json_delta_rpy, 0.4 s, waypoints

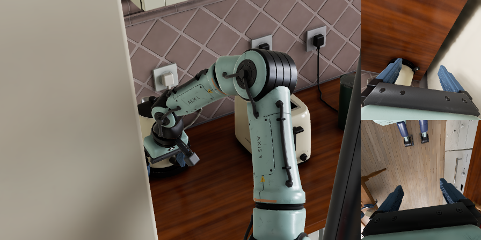R 297 12 1100, 0 0 -100, 0 100 0, 94. L -39 674 869, -2 34 -94, -100 -3 1, 94. Camera -496 -408 1773, 36 75 -55, 87 -48 -9

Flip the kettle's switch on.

{"done": true}
